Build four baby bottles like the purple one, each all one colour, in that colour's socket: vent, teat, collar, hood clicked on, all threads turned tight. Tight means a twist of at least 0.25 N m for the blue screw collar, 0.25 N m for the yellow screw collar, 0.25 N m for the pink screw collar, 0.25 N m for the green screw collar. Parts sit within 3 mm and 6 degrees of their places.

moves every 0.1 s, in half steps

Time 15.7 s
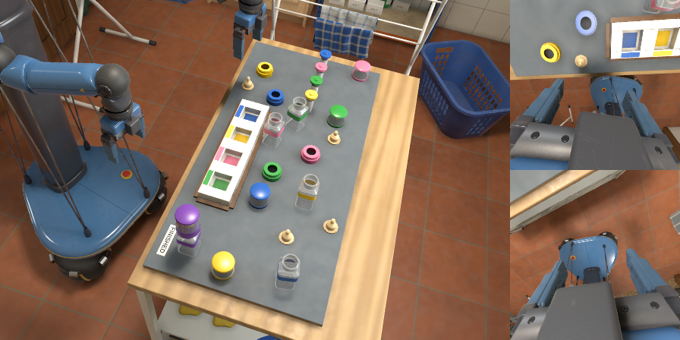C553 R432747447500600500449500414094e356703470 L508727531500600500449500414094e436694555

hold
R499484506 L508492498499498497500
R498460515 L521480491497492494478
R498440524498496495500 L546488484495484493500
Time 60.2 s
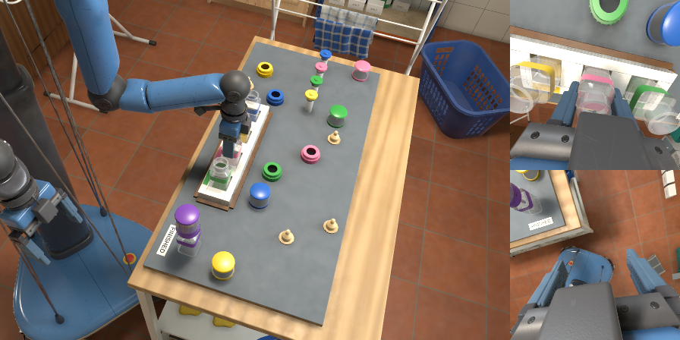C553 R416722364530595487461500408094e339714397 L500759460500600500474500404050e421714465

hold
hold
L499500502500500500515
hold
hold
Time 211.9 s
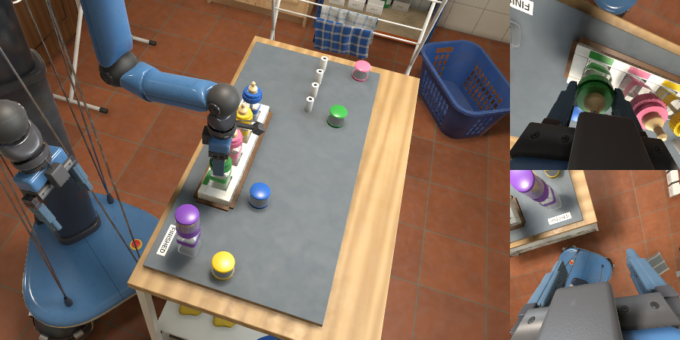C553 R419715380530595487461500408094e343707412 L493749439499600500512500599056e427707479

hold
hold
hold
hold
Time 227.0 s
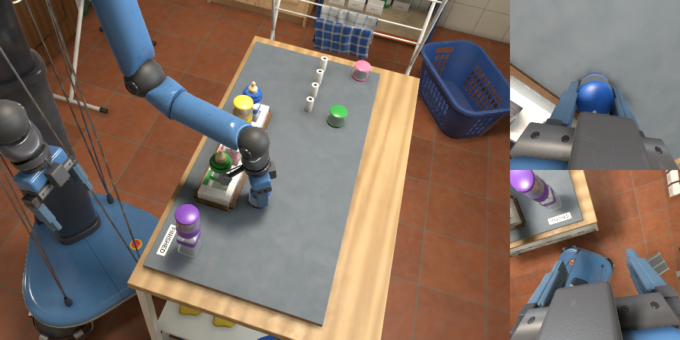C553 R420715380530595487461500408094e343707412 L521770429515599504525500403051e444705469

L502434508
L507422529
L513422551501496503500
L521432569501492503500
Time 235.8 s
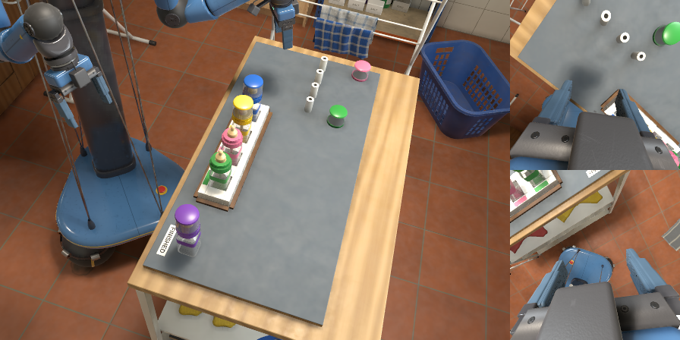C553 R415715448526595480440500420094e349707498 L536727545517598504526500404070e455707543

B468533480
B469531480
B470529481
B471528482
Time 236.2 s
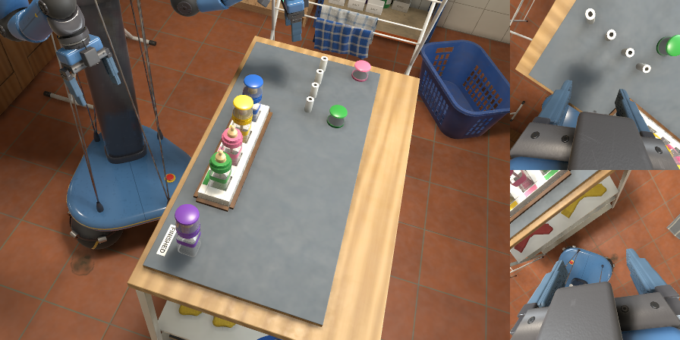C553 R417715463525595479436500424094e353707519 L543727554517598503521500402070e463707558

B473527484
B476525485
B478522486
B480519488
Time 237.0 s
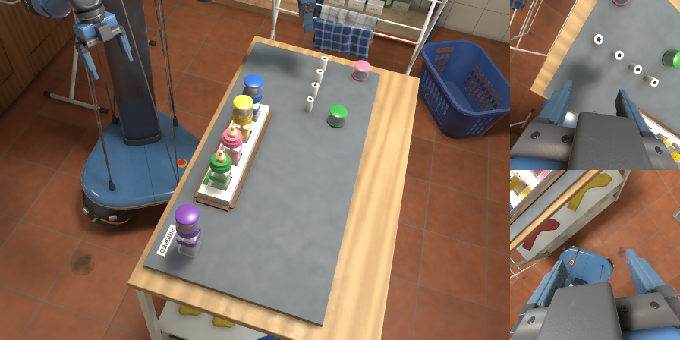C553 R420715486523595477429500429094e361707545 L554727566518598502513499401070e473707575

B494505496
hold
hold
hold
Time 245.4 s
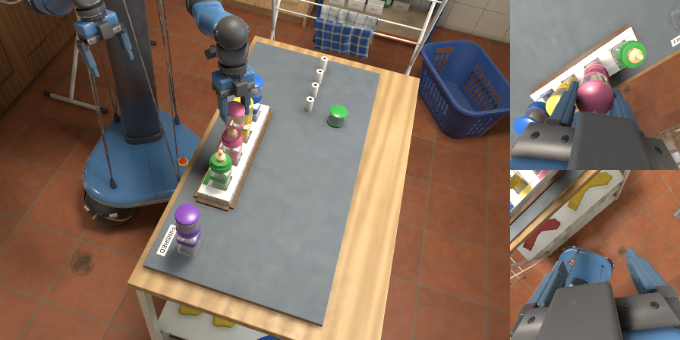C553 R420715488523595477429500430094e362707547 L501726461507599487413500451051e476698540

L497524494
L494546490
L496550495
L498544499500500500500
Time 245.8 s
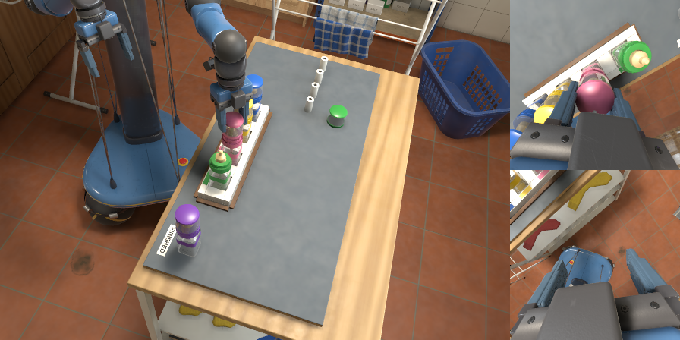C553 R421715488523595477429500430094e362707547 L500735460507599487413500451053e475699541

L499534502
L499524502
L500514500
L500504500
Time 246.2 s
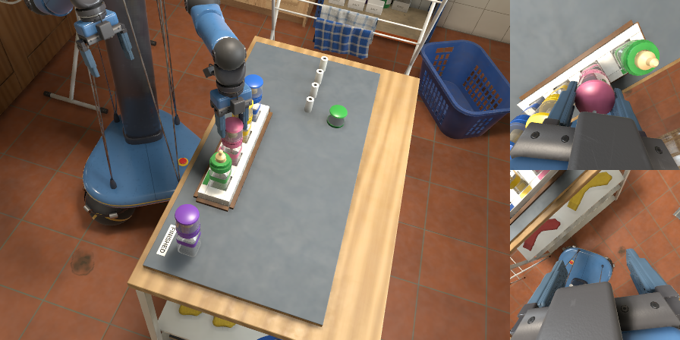C553 R421715488523595477429500430094e362707547 L500740460507599487413500451055e474699542

hold
L500502500
hold
L500508500
L500514500
L500518500
L500524500
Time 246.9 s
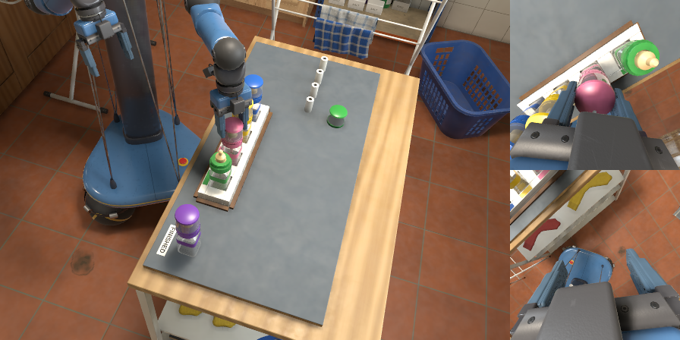C553 R420715488523595477429500430094e362707547 L500740460508599486413500451055e474699542

L500530500
L500536500
hold
L500532500
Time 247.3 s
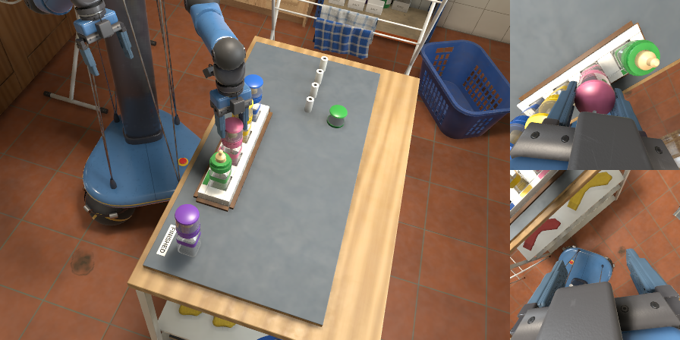C553 R420715489523594477429500430094e362707547 L500740460508599486413500451055e474699542

L500518500
L500504500
L501502498
L498500499
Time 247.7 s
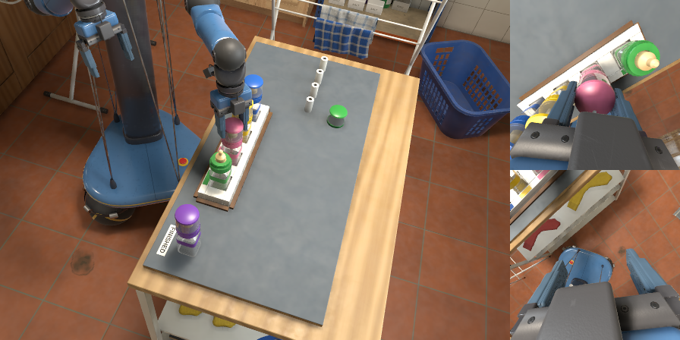C553 R421715488523595477429500430094e362707547 L500740460507599487413500451055e474699542

hold
hold
hold
L500502500502500501514
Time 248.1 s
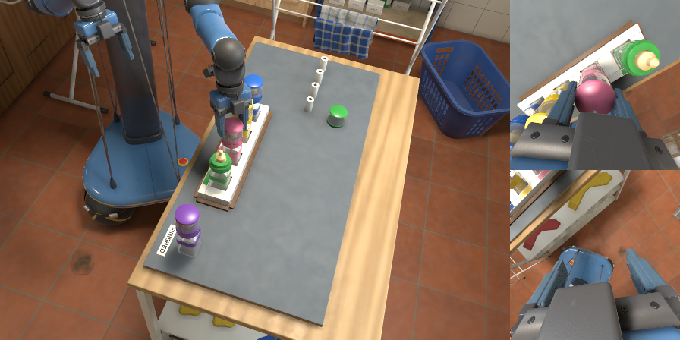C553 R421715488523595477429500430094e362707547 L500740460508599487413500451055e474699542

hold
hold
hold
L500498500
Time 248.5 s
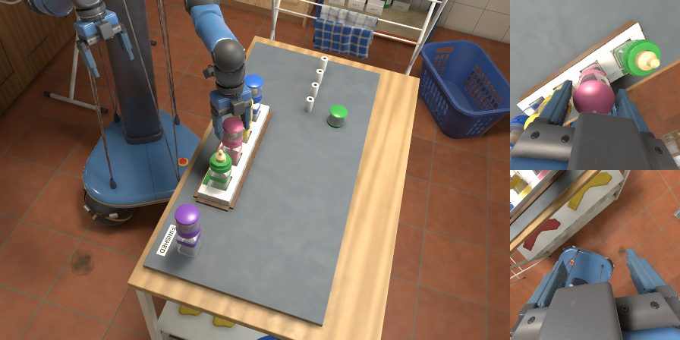C553 R421715488523595477429500430094e362707547 L500740460507599488413500451069e474699542

L500478500
L500450500
L509432505498502499500
L521426512500502500507
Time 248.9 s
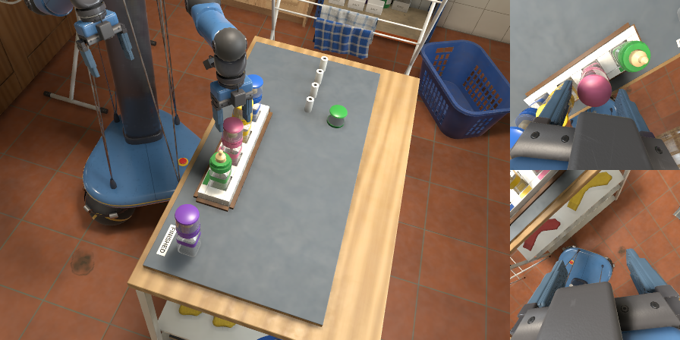C553 R421715488523595477429500430094e362707547 L501731460508599487413500451069e475699541

L544454524
L570500539
L585528550
L588532552
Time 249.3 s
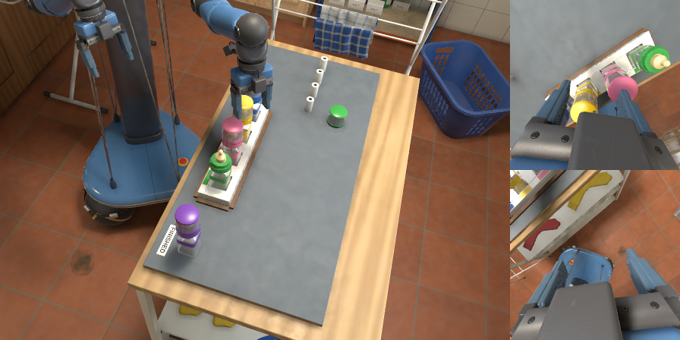C553 R420715488523595477429500430094e362707547 L514728468507599487413500451076e480699543

L586530551
L585530550
L583532549
L585530550
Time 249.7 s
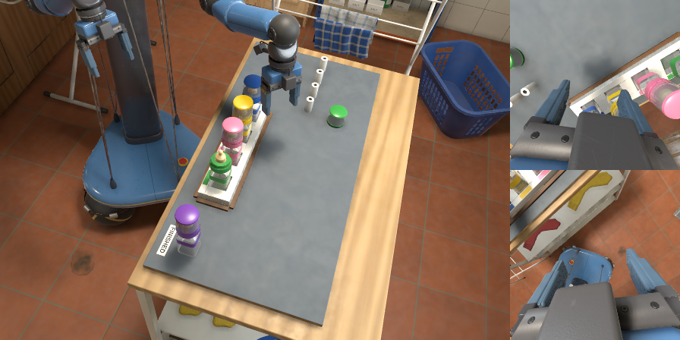C553 R421715488523595477429500430094e362707547 L534735479507599487413500452076e485700549

L586530551
L587530549498500499500
L586530548
L585530550
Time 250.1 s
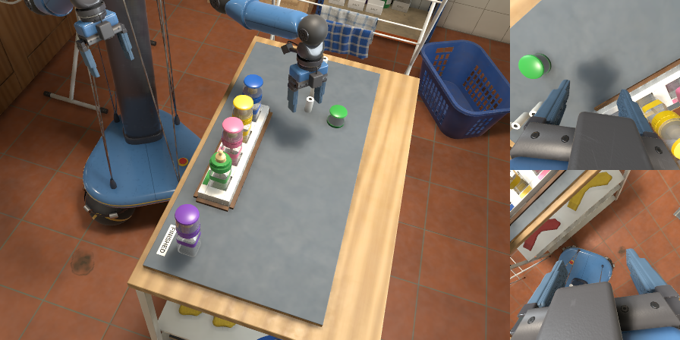C553 R421715488523595477429500430094e362707547 L551741489507599487412499452076e492699552

L585530550
L585530550
L585530550
L585530550
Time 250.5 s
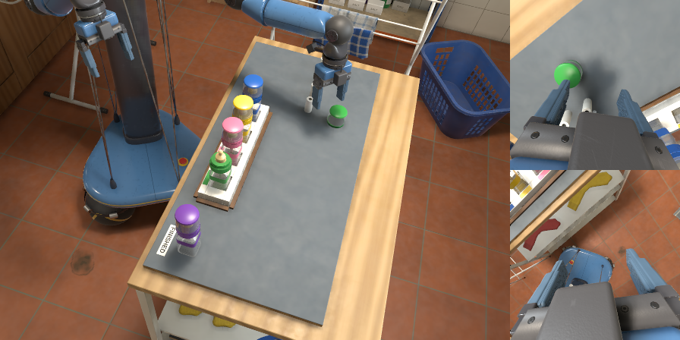C553 R421715488523595477429500430094e362707547 L572749502507599487413499452076e501696554

L566538537
L537550521
L514540508
L503516504
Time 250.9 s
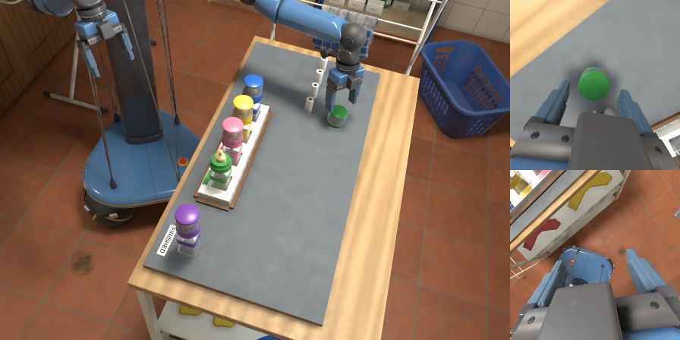C553 R421715488523595477429500430094e362707547 L582758507507599487413499452076e508692554

hold
hold
hold
hold
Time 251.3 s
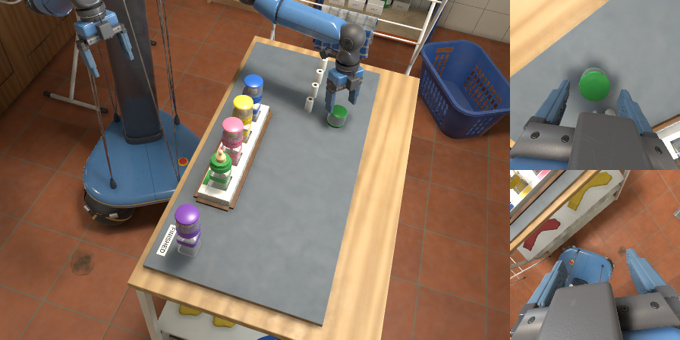C553 R420715488523595477429500430094e362707547 L582758508507599487413500451076e508692554

L501530498
L501558498500498500500
L498554499
L500536500
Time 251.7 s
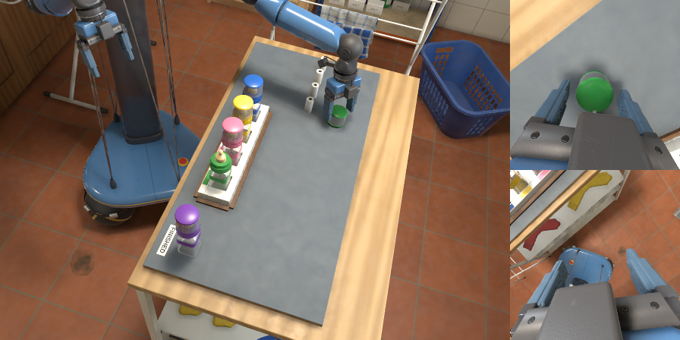C553 R421715488523595477429500430094e362707547 L582767507507599487413500451076e510691553

L500520500
hold
hold
L500498500500500500467
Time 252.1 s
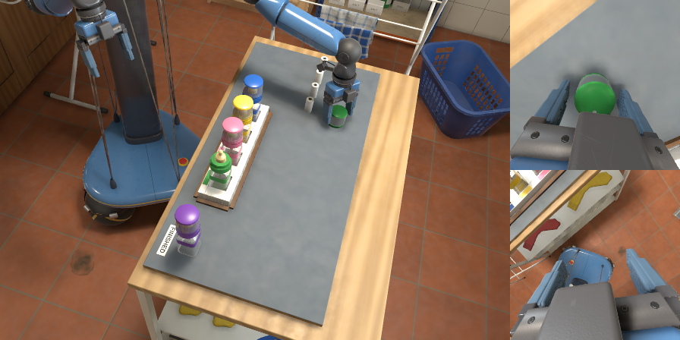C553 R421715488523595477429500430094e362707547 L582770507507599487413500451076e510690552

hold
hold
hold
hold
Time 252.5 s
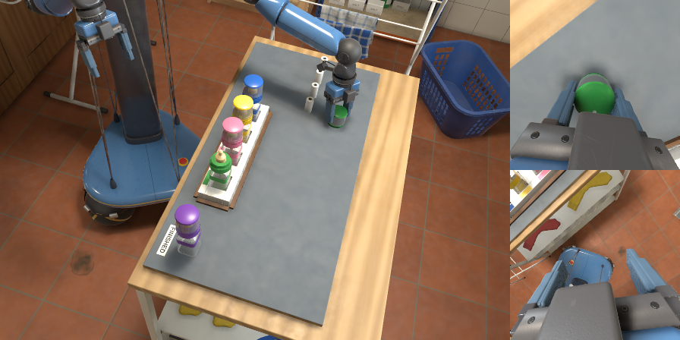C553 R421715488523595477429500430094e362707547 L582770507507599487413500451055e511690552

hold
hold
hold
L496468495
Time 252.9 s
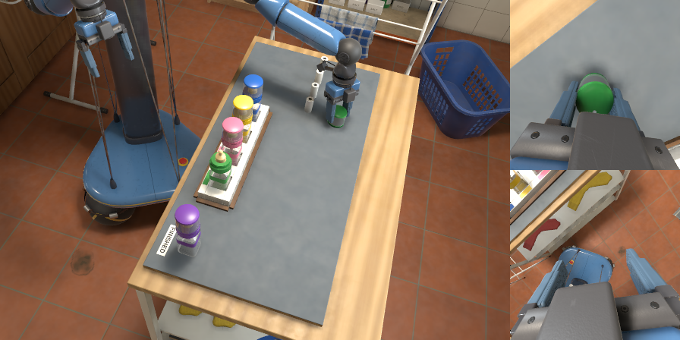C553 R421715488523595477429500430094e362707547 L582769507507599487413500451051e511690552

L487440486
L470436463
L453442441
L444454428
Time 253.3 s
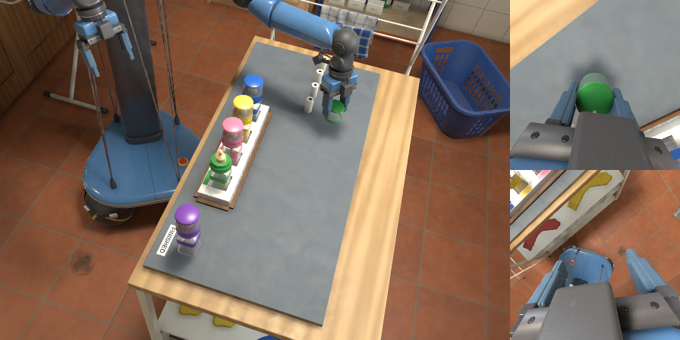C553 R421715488523595477429500430094e362707547 L574756497508599487413500451051e505693551

L440464423
L441466421
L440466423
L439466425500500500500
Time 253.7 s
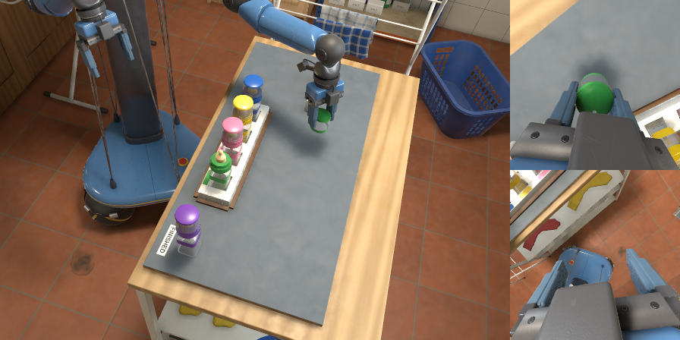C553 R421715488523595477429500430094e362707547 L563749482507599487413500451051e500693544

L435464427
L431464431
L427464434
L424466439
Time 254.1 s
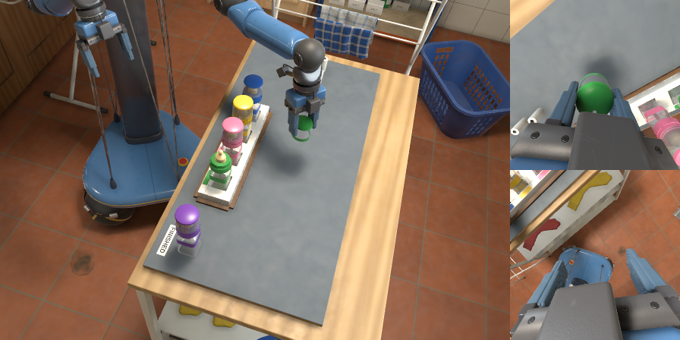C553 R421715488523595477429500430094e362707547 L545740464508599487413500451051e495691537

L422466443
L419464448
L417464451
L414466454
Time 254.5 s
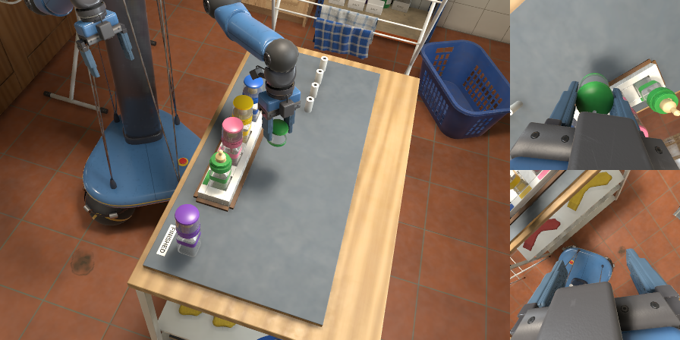C553 R421715488523595477429500430094e362707547 L527733453508599487413500451051e489690531

L412466457
L411464462
L410466464
L409468463
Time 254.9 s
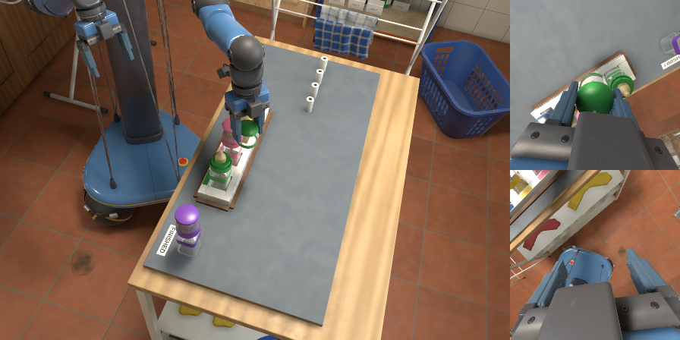C553 R421715488523595477429500430094e362707547 L507725444508599487413500451051e481689526

L413474463
L432500471
L455524482
L480520491
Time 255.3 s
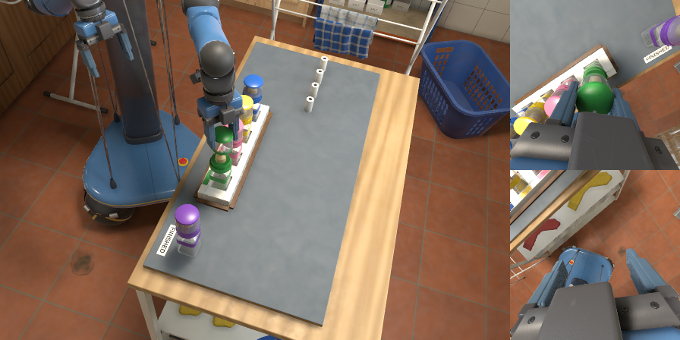C553 R420715488523595477429500430094e362707547 L494726438508599487413500451051e475687522

hold
hold
hold
hold
hold
